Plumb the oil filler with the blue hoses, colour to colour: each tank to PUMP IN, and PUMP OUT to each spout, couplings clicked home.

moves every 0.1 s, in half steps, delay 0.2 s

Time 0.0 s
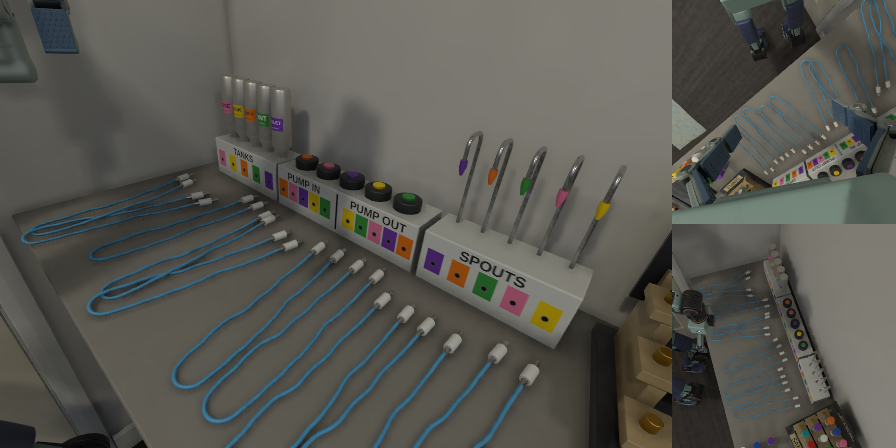C531 R443510316500600500459500591138e365439276

hold
B501499505
B504496517
B509492533
B513488548
B516485560
B518483567
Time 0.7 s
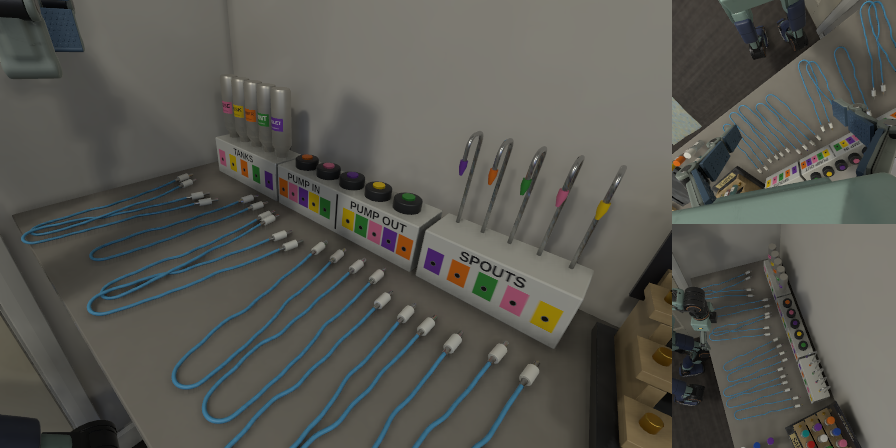C531 R444510321500600500453500588138e368439275

B518483568
B517485565
B515486560
B512489548
B509492534
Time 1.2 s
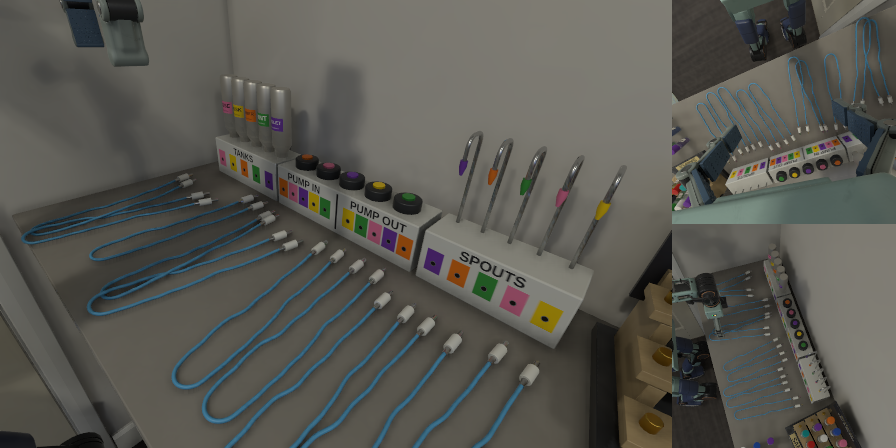C531 R445510337500600499433501574138e382439274

B505496517
hold
hold
hold
hold
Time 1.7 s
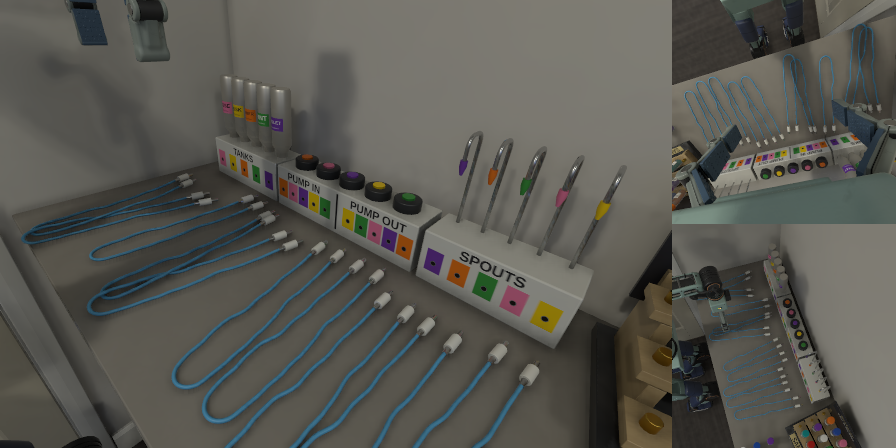C531 R444510342500600499427500568138e388439275

R503502500500500500494
R514510500501500499500
R528520501504498496480
R551536501506498495500
R568548502509496492474
R579556502510496490500
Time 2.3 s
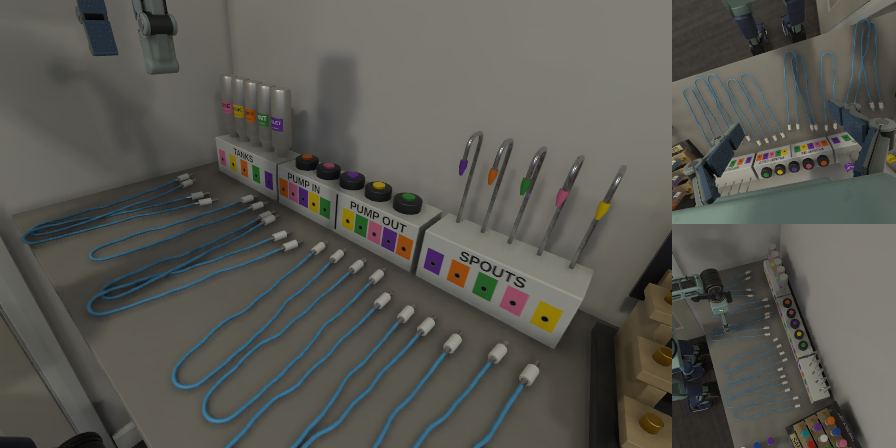C531 R447512342501600501426500568127e388439275

R581556501510496490474
R583556504510496490500
R586560504512496489474
R585560502513496490500
R583558501513496490475
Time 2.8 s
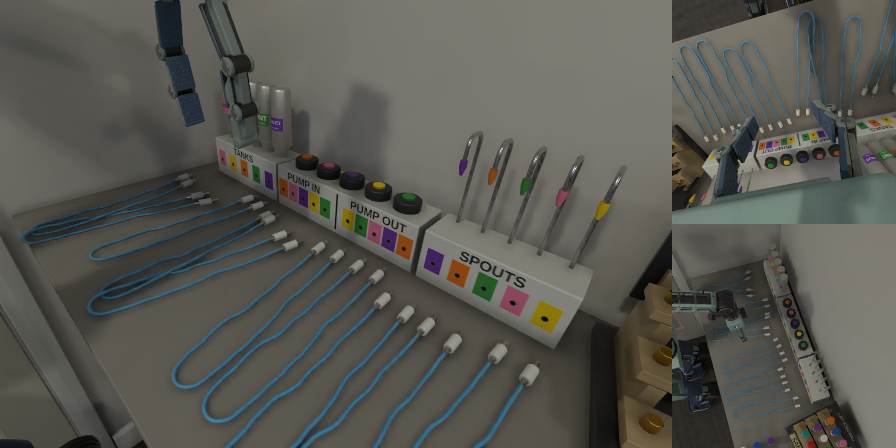C531 R467527342508599509424500565084e392438286

R585558502512496489500
R585558502512496489473
R586560504512498489500
R583558504512498489476
R581560504513496490500
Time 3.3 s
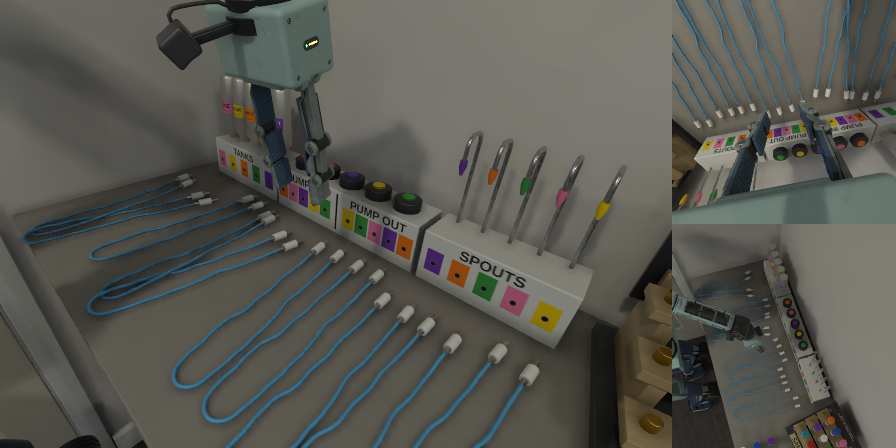C531 R490543343515597520421500562045e402441303

R578564506512496492489
R560572514507498493500
R538572522
R519560520503500497500
R511540514
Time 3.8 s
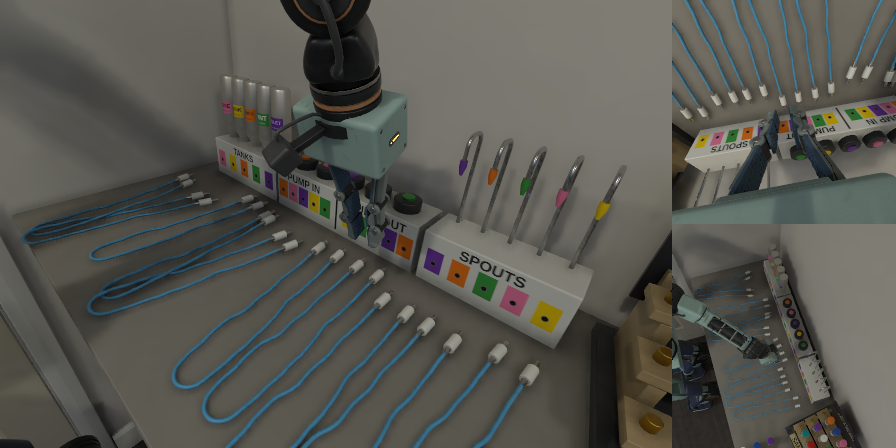C531 R510560344521593529420500559019e421450314

R504520507
hold
hold
hold
R501510504
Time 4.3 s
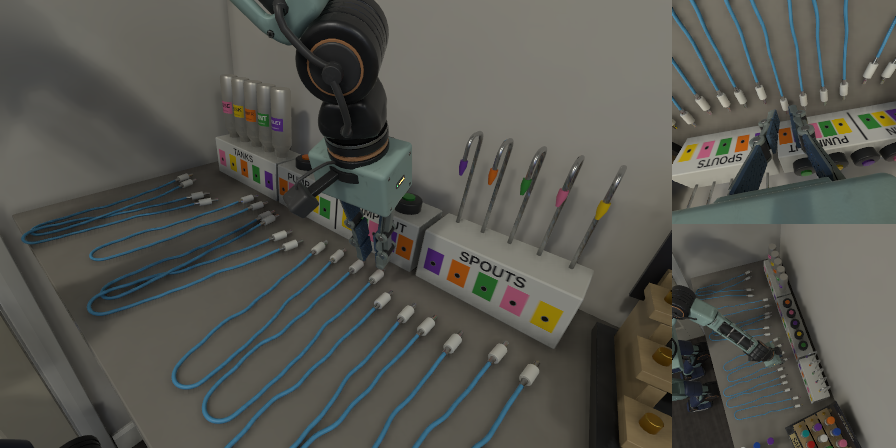C531 R513570347522593530419500559019e427454317

R503520509
R505532511499502501500
R507538510e516520523
R507538510499502499500
R507534510
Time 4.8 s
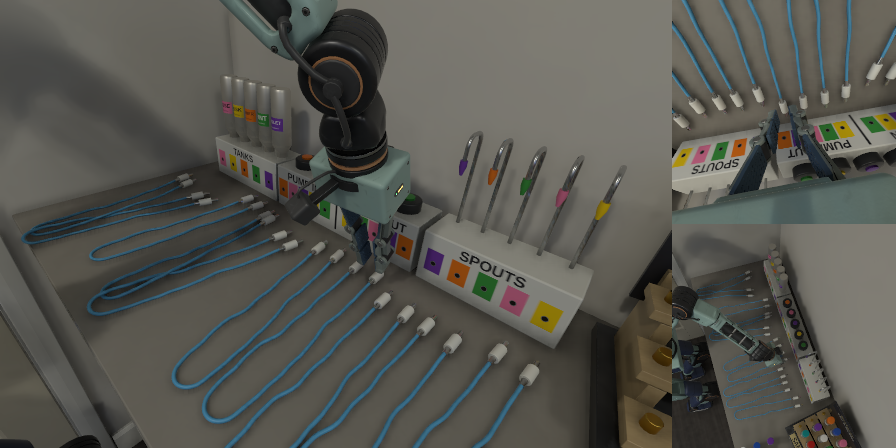C531 R514574348522593530420500560019e429456318

R504526507
R504518504
R501510504
hold
hold
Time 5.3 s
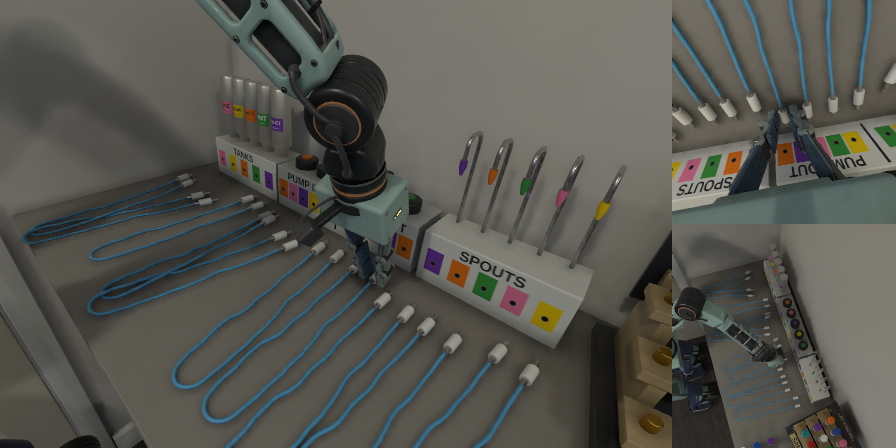C531 R516582351522593529420501560019e433460322

R501498499500500500481
hold
hold
hold
hold
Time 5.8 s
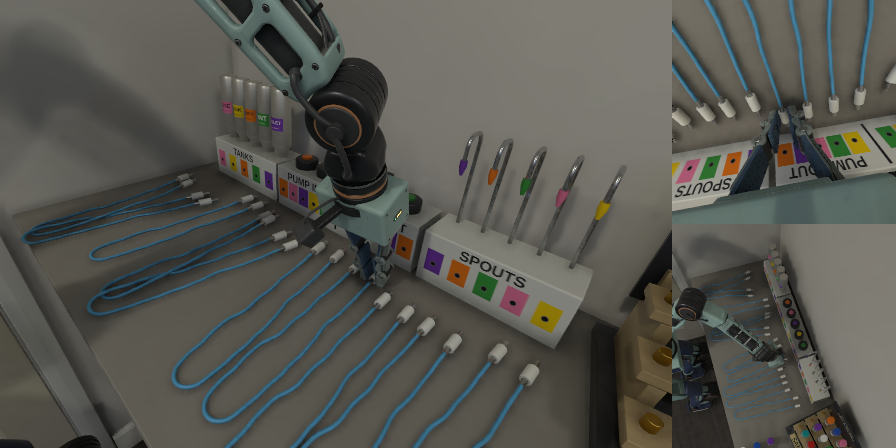C531 R516582351522593529420501560014e433460322

hold
hold
hold
R499484499
R502466496
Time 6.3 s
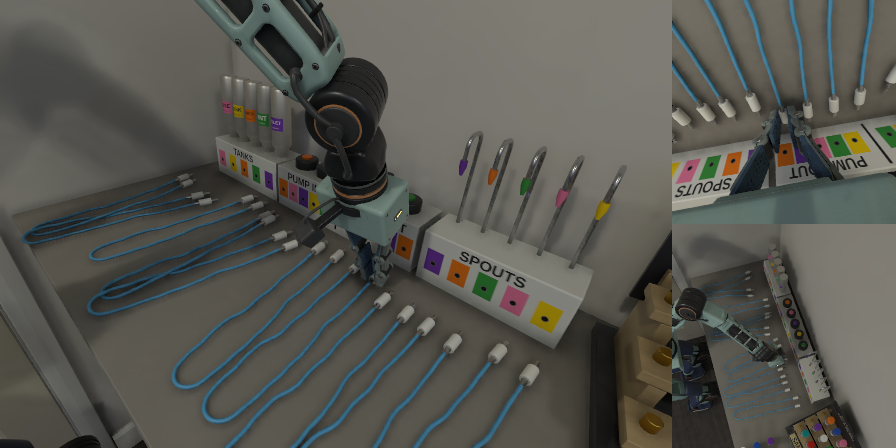C531 R516582351523593529420501560012e433460322

R516452485500504500500
R536456474500508500500
R558472465501510501500
R566492462500510500500
R554508485500508500500
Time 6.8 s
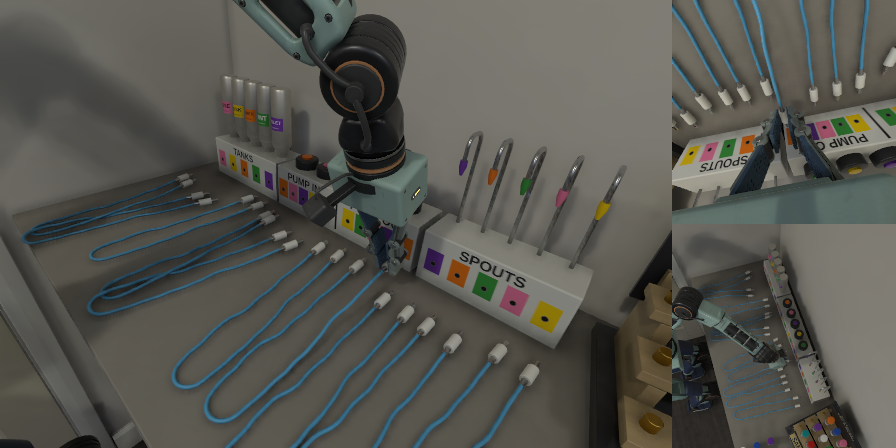C531 R519573348524593528422501563012e431458320

R534510507
R515506513
hold
hold
hold
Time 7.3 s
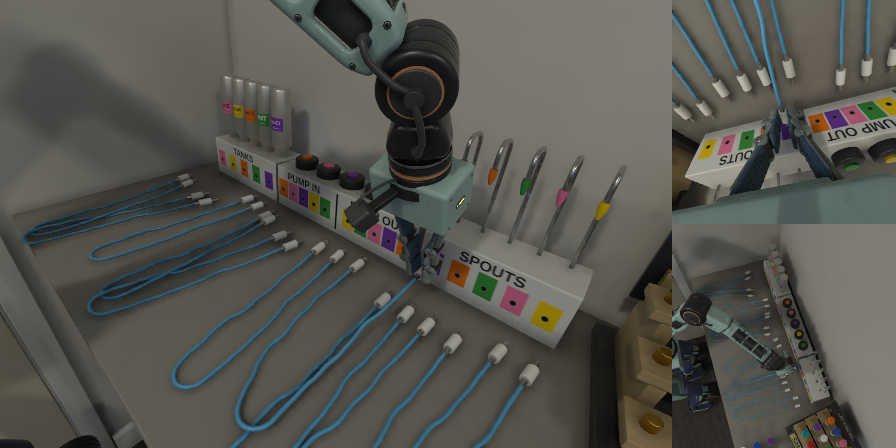C531 R531574344525593527426500567012e438464321

hold
R503502503
R505502506
R508502509
R508500509
R510500510
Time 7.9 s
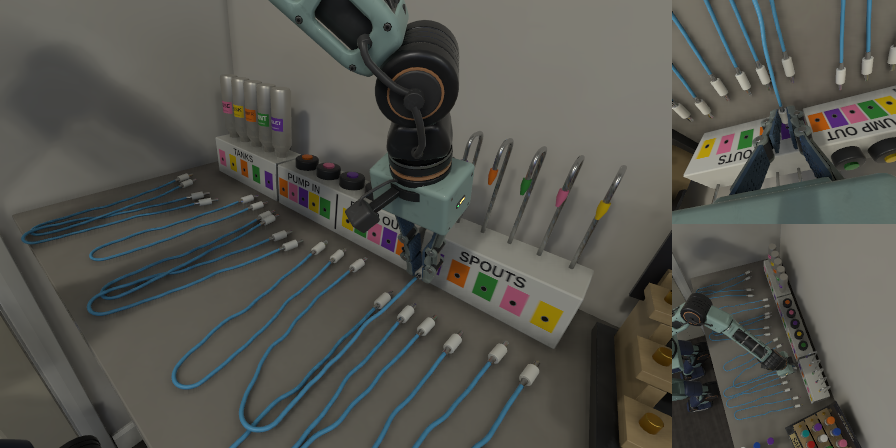C531 R532574345525593527426500567012e439464322

R508500509
R507500507
hold
hold
hold
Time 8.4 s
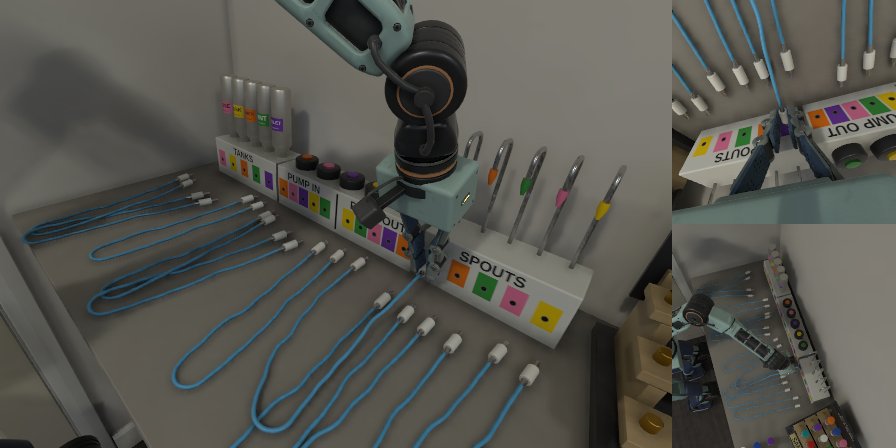C531 R533574347524593526426500567012e440466323

R511498512
R515498519503500497500
R519496523506500495500
R523494528507500493500
R526492530506500492500
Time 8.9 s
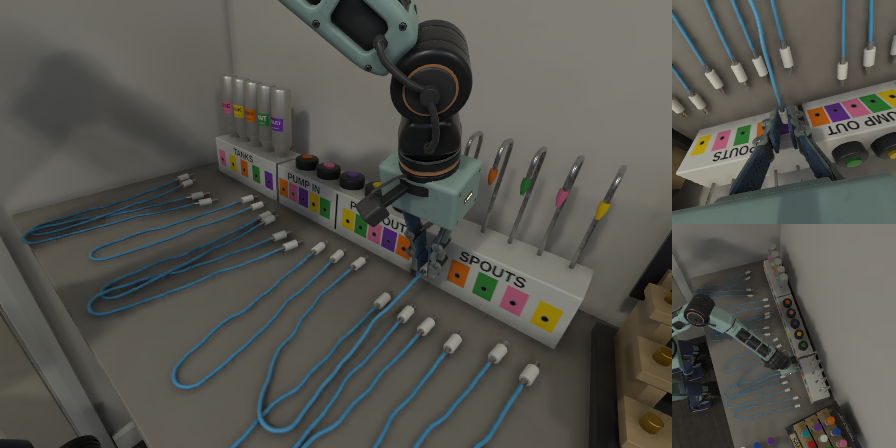C531 R534574347524593527426500567012e441467323

R525490529507502490500e500504506
R526490530
R523492528506500492500
R511494512503498494500
R499498499500498497500
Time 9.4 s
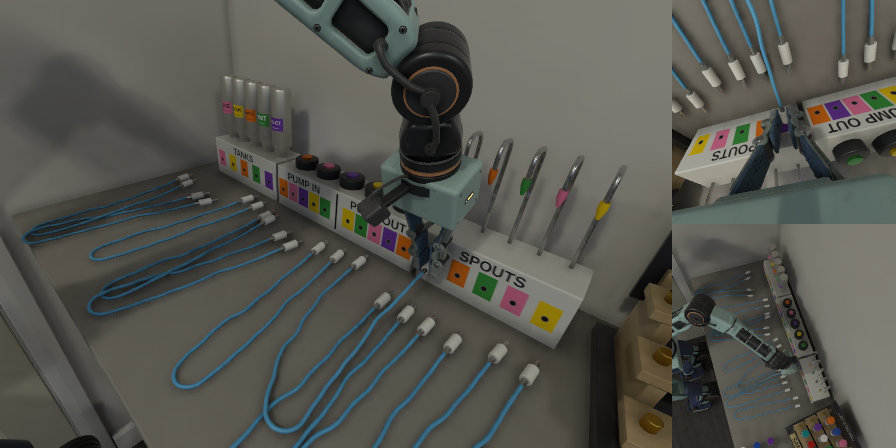C531 R535574348524593527426500567012e441468324

R496500496
R494500497500500500500
hold
hold
R500500500500500500500
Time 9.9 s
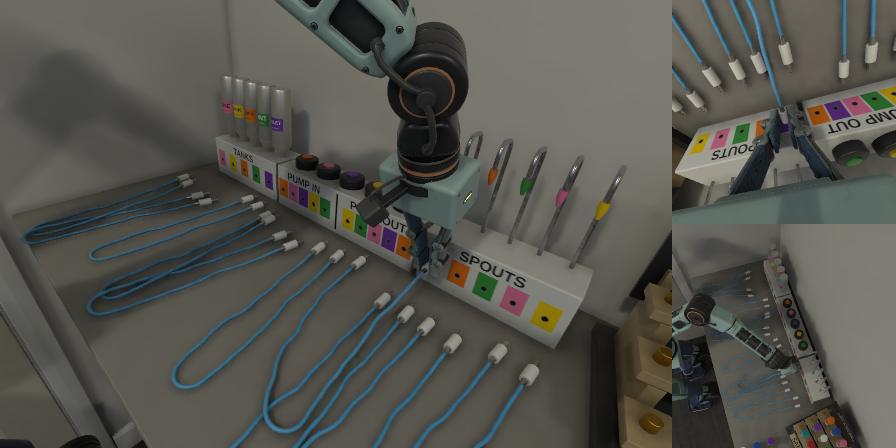C531 R535574348525593527426501567012e440467324

hold
hold
hold
R499500499500500500510
R499500499500500500507
hold
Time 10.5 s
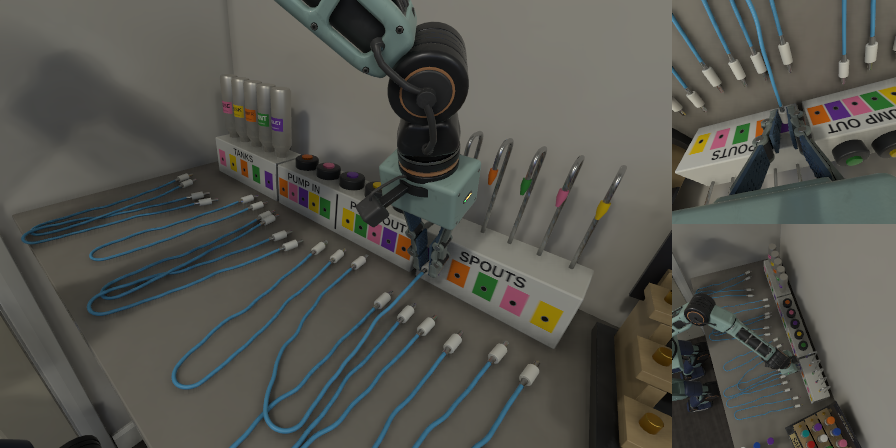C531 R535574348525593527426501567012e440467324

hold
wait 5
R501500501499500501500
hold
hold
R500498500
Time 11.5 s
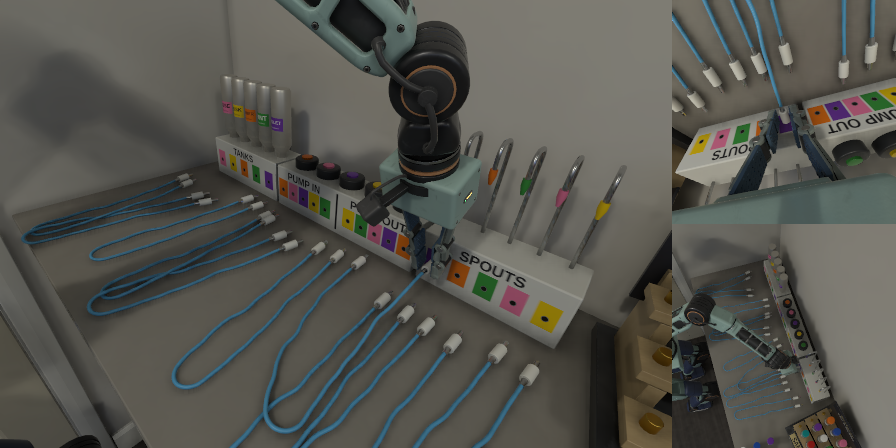C531 R535574348525593526426501567019e440467324

hold
R496488496
R490476490
R473466495500498500500
R452468504500496500500
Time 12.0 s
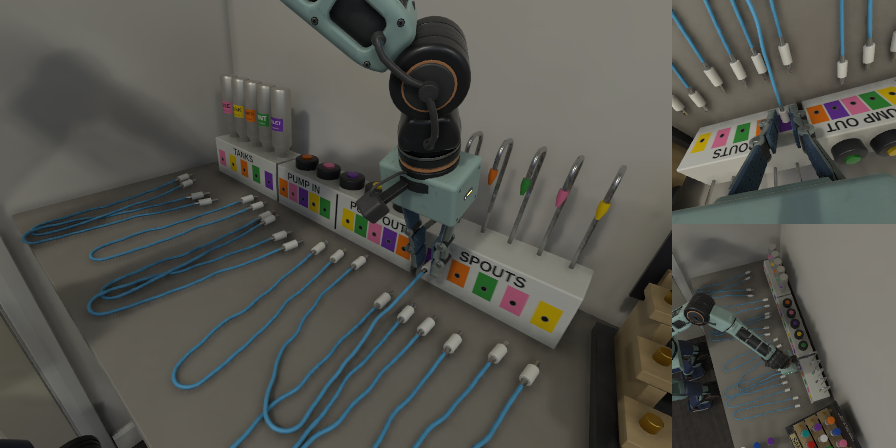C531 R534572348525593526426501567019e440466324

R433484517500494500500
R417500526500494500500
R414510529500494500500
R424510525499494501500
R440506518499494501500
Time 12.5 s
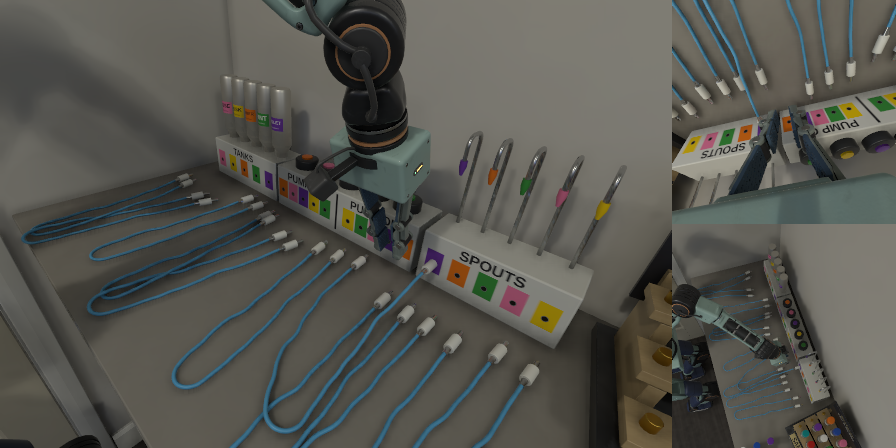C531 R518568351524593528423501564019e428457321

R459504514
R479502506
R494502503
hold
hold
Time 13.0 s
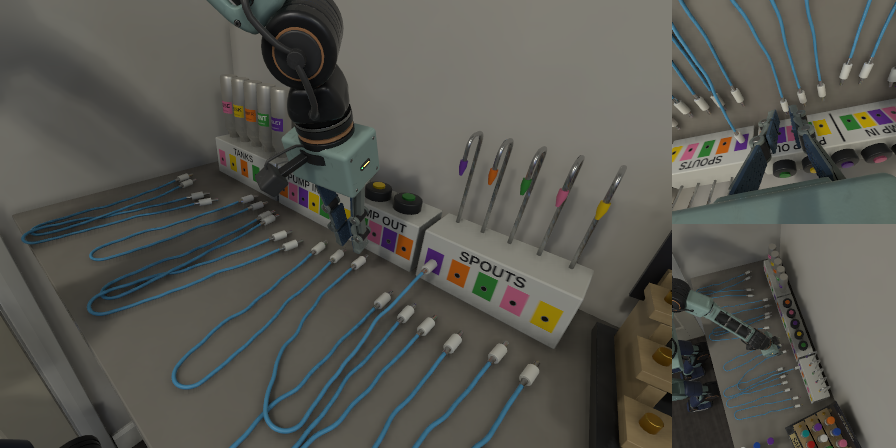C531 R506569355523593528421501562019e420452320

R503510503
R505522506
R508536512e519518520
R510542513501502501500e522522523
R510538513
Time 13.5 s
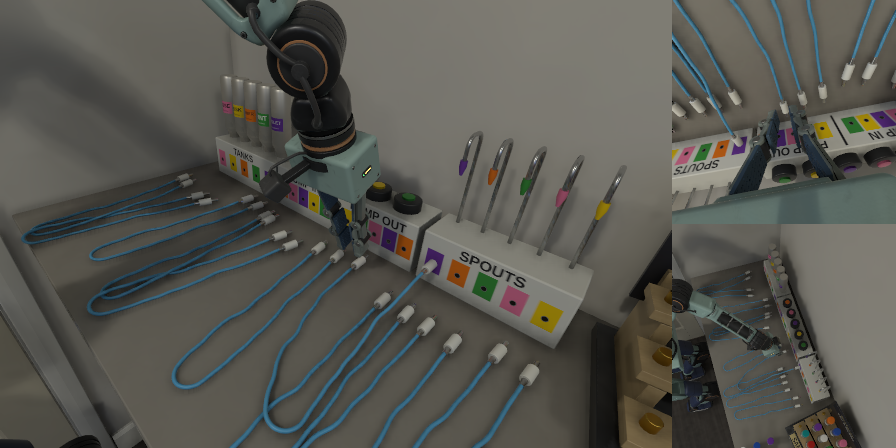C531 R507572356523593528421501562020e422453321

R510532510
R507524507
R503520506
R503510503
hold
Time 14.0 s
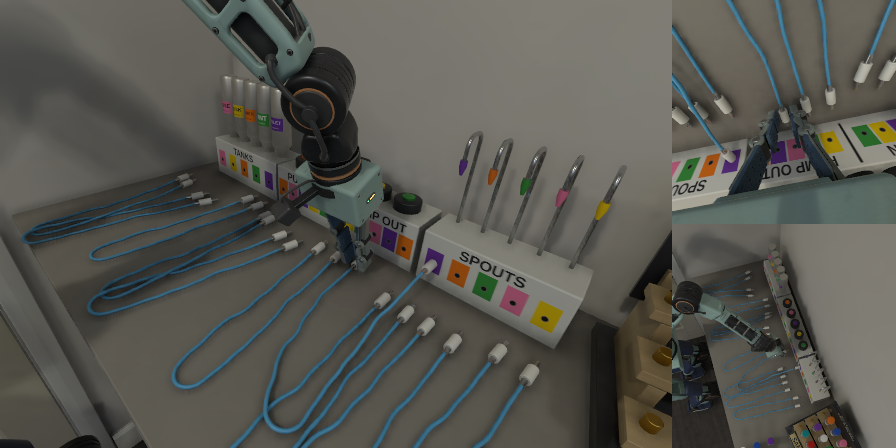C531 R509581359522593528422500562019e428459325

R500500500
R500500500501500499481
R500500500
hold
hold
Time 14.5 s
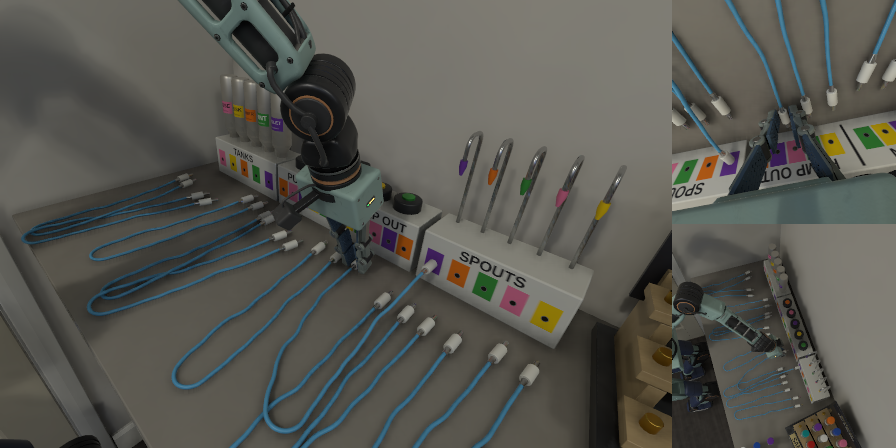C531 R509582359523593529422500562016e429459325

hold
hold
hold
hold
R499482499
R502462496
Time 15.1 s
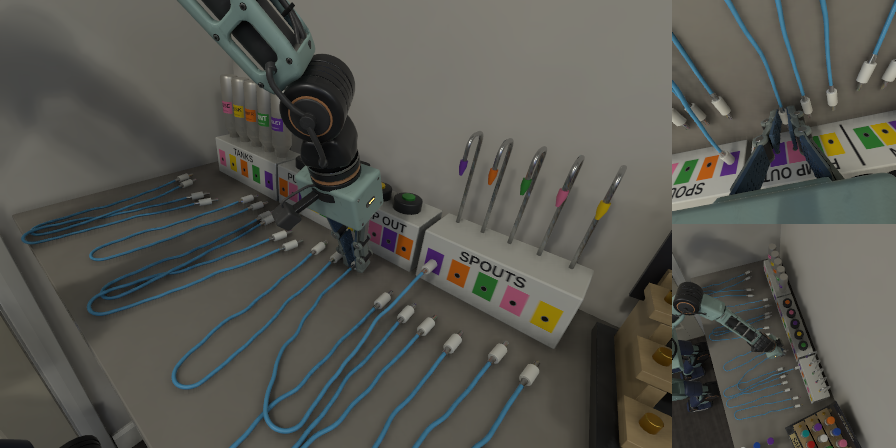C531 R509582359523593529422500562012e429459325

R512454486500506500500
R527458480500510500500
R530480494500508500500
R528500509
R517508512499502499500
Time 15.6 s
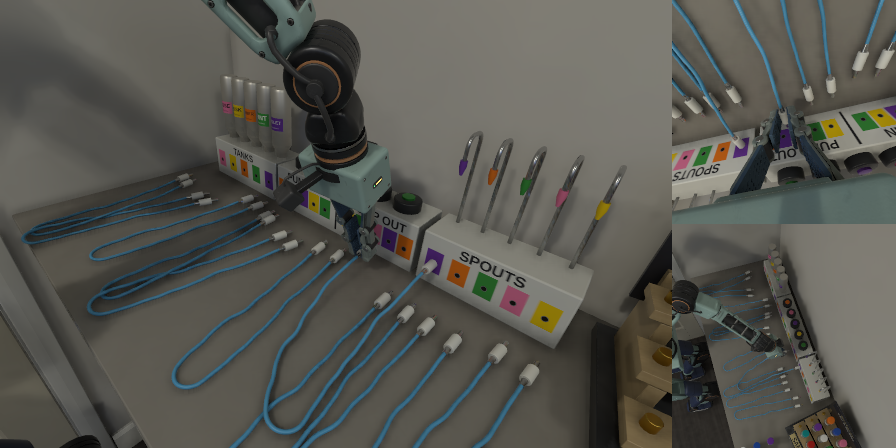C531 R512574357524593528424500565012e425456323

hold
hold
R500500500
hold
R504500504
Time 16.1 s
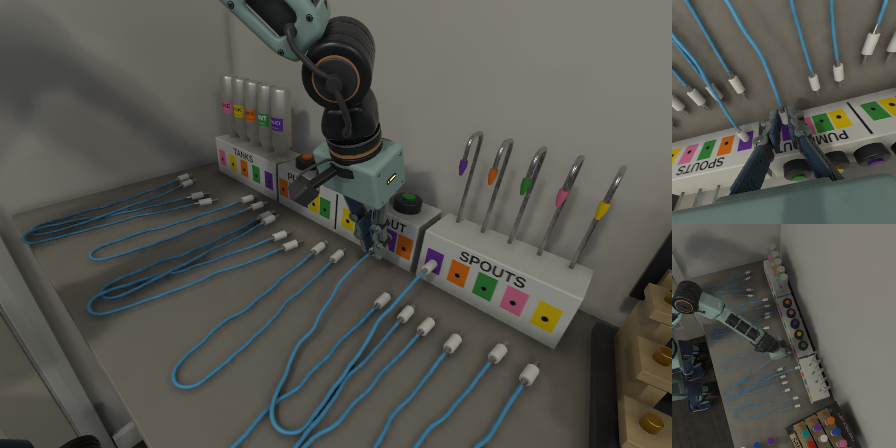C531 R515574358525593527426501567012e427458325

R507500507
R510500510
R510500510
R508500509
R508500509
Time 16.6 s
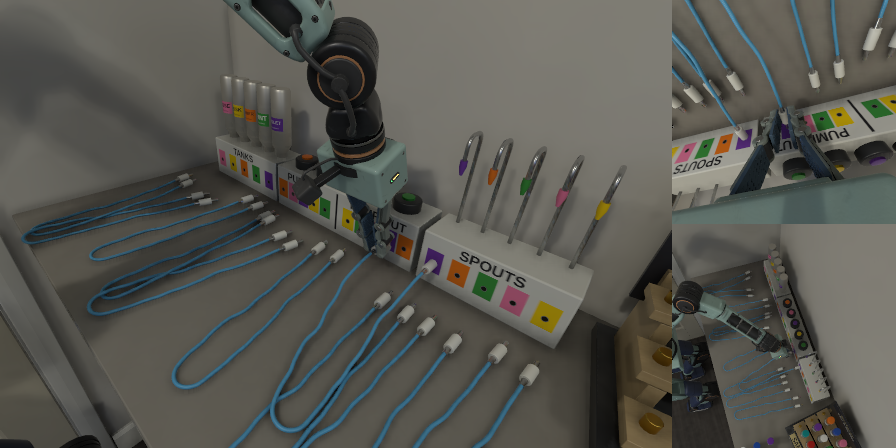C531 R517574359525593527426501567012e428459326

hold
hold
hold
R511498512503500497500
R518496519504500496500
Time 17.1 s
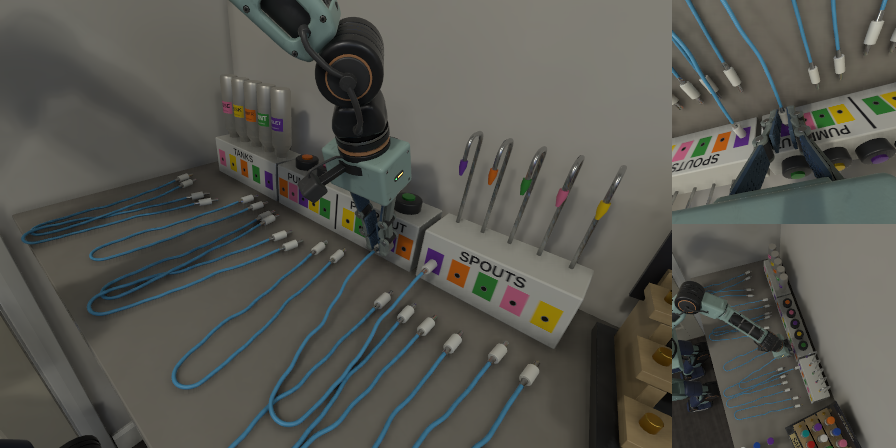C531 R518574360525593527426501567012e429461327

R519494523504500496500
R523492528507502493500
R526492530
R525490529509500492500
hold
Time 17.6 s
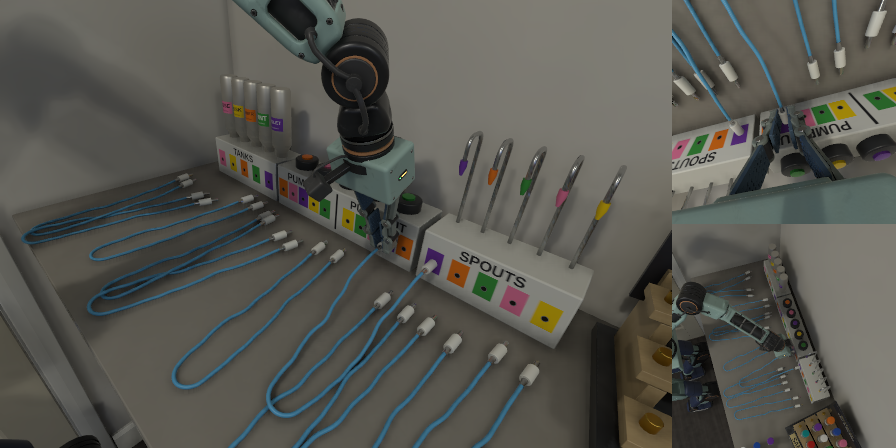C531 R519574362525593527426500567012e430462328

R522490526
R511494512503500494500
R499498499499500499500e490494501
R496498496e491496503
R496498496
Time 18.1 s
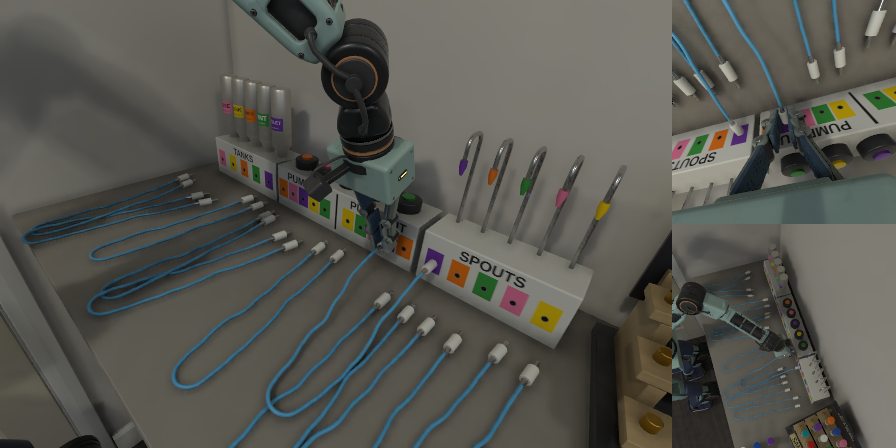C531 R519574362525593527426500567012e430462328

hold
hold
R499498499
hold
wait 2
R500500500
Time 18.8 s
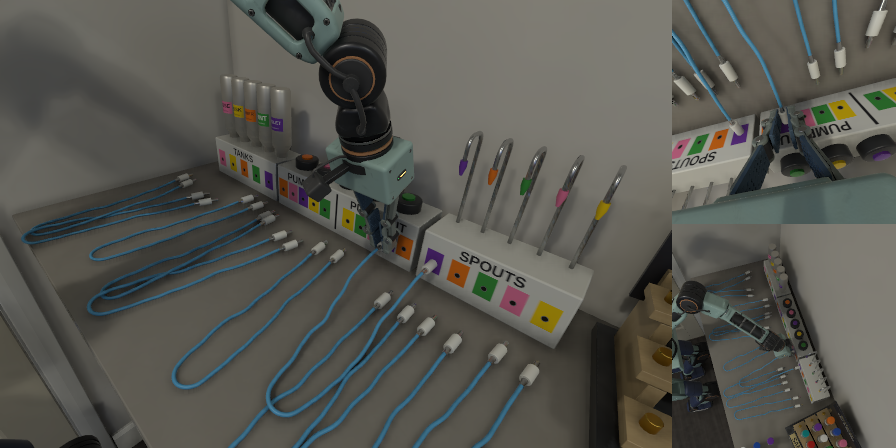C531 R519574362525593527426501567012e429461328

hold
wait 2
R500500500500500500510
R500500500500500500507
hold
hold
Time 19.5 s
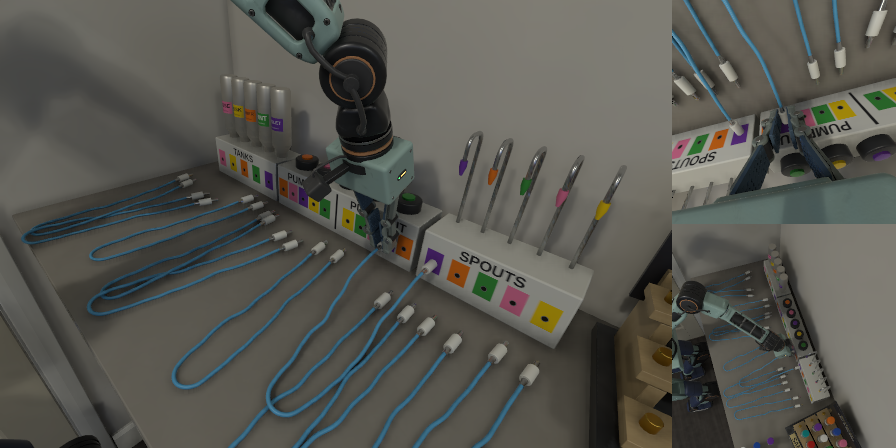C531 R519574362525593527426501567013e429462328

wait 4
R499500499
hold
hold
R499498499
R496484493
R488470490500498500500
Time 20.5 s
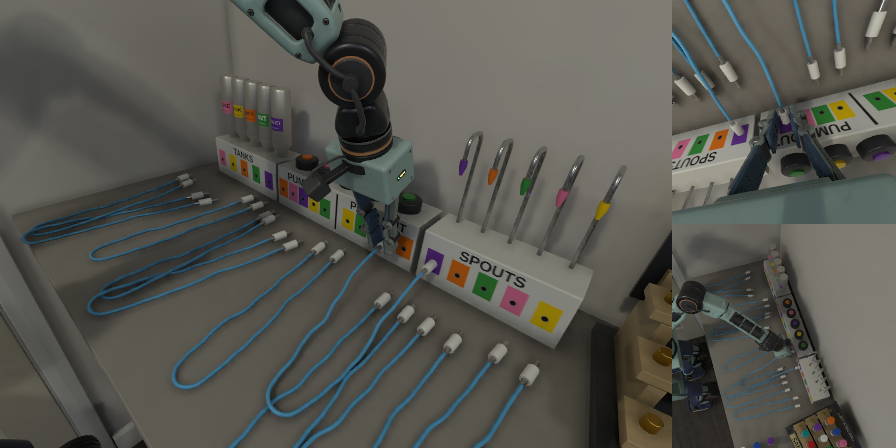C531 R519574362525593527426501567020e429461328

R464470488499492501500
R438478490499486501500
R424492492499482501500
R422502494499482501500
R438506495499486501500
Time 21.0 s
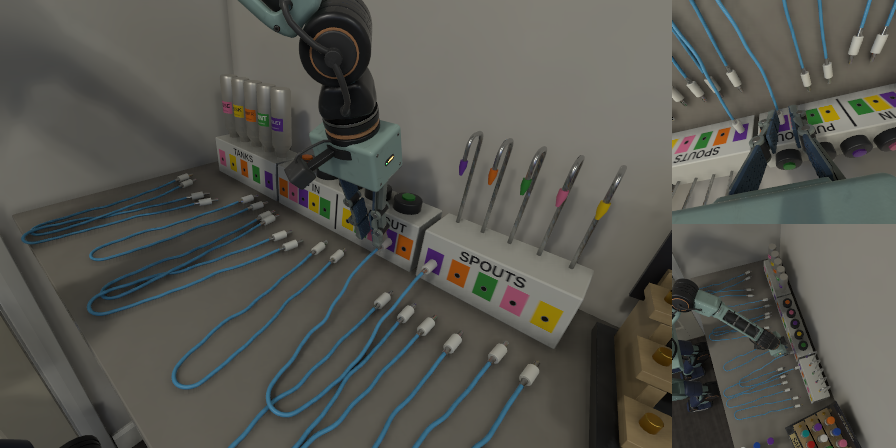C531 R512568359524593528422501563020e423455324

R458506499500490500500
R480504499
R496502498500498503500
hold
hold
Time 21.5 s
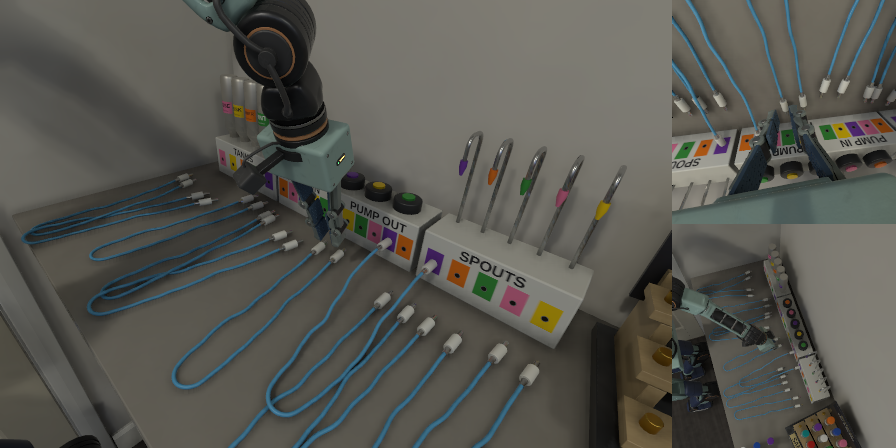C531 R497569359521593530416501554020e417450318

R501510504
R504520507
R508534512
R511542514
R510540513
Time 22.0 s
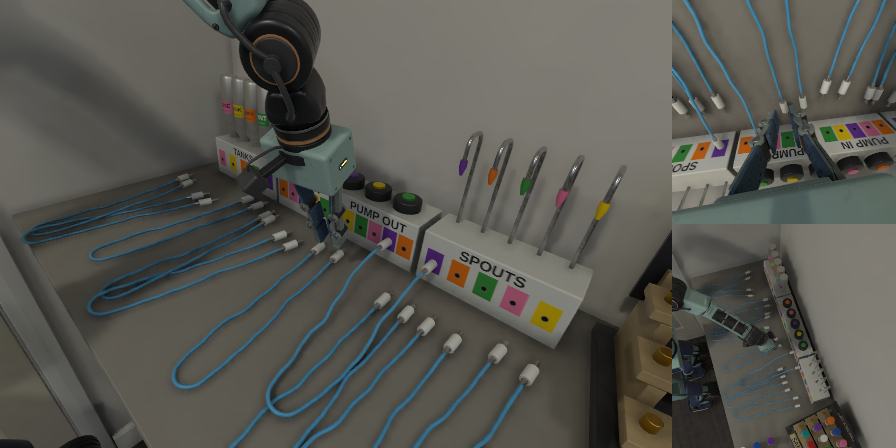C531 R498571359519593531416500554020e419451319

R505532511
R505524509
R504518507
R503512503
R500504500
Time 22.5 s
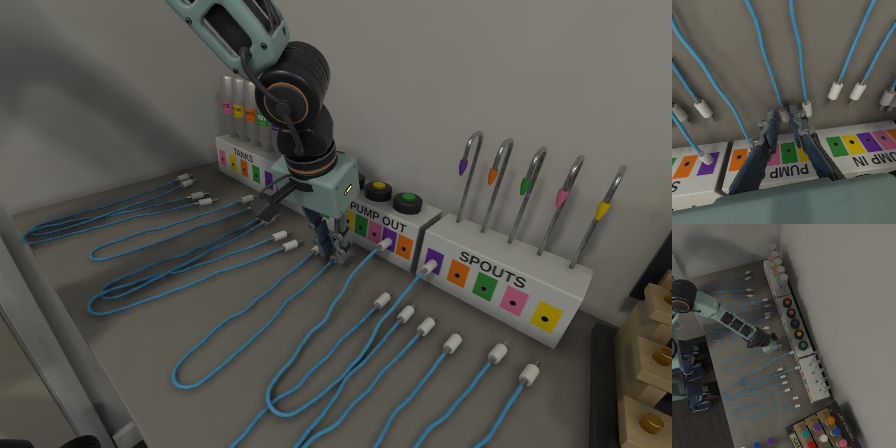C531 R500581363519593530415500553020e425456323

hold
hold
R500500500500500500480
hold
hold
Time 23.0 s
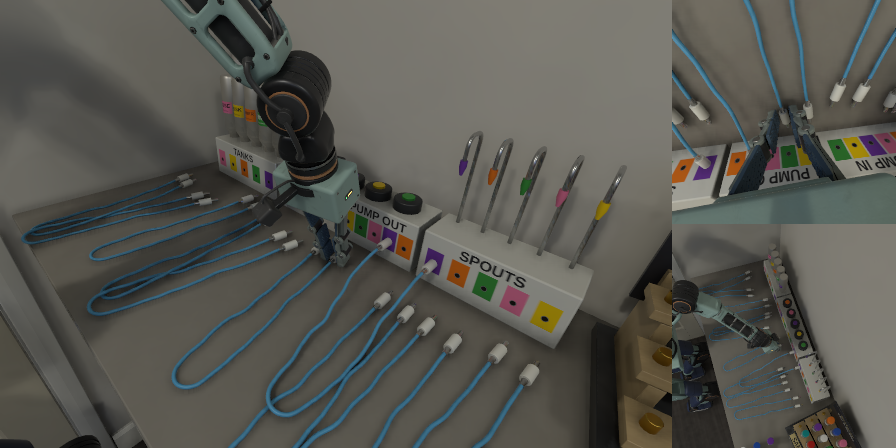C531 R500582363519593530415500553020e426457324

hold
hold
hold
hold
hold
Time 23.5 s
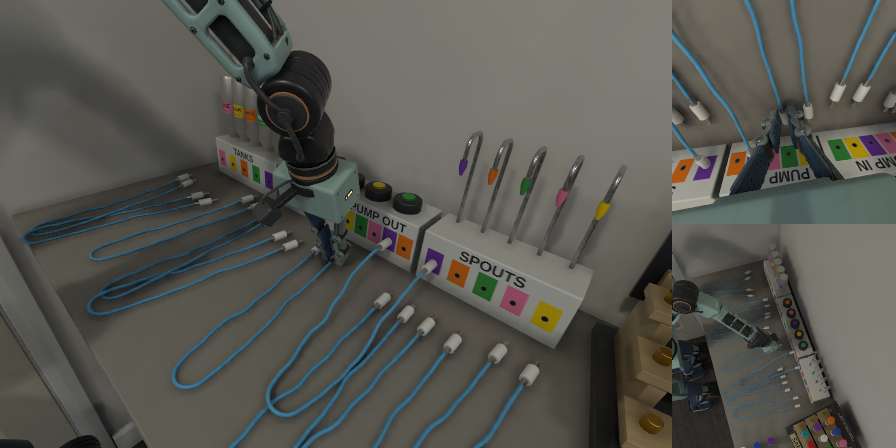C531 R500582363519593530415500553012e426457324

R499484499e487494501
R499468499500502500500e477488499
R500454500500506500500e470484498
R504454504500512500500
R511470514500520500500
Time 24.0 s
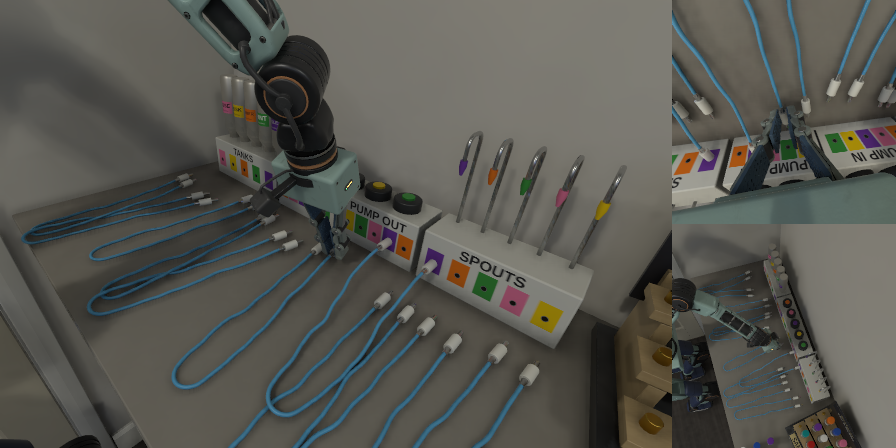C531 R500578363520593530416500554012e423455324

R515494522500524500500
R519506523500516500500
R516508520500506500500
R511506512500502500500
hold
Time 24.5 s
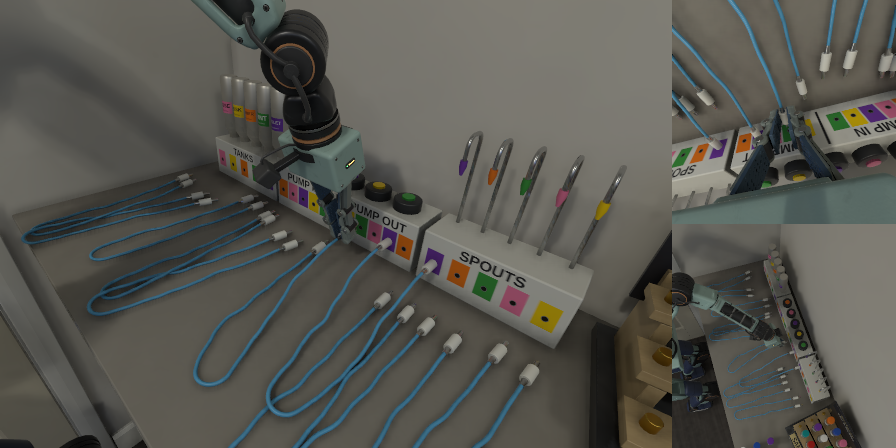C531 R504573367524593527425500567012e419456327

hold
R500500500
hold
R504500504
R505500506499500499500
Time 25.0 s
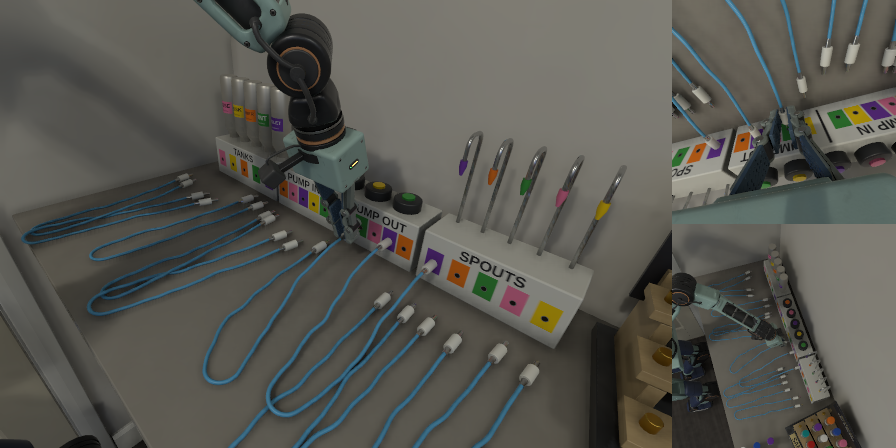C531 R505574368524593527426500567012e420457329

R508500509
R508500512
R510500510
R508498509
hold
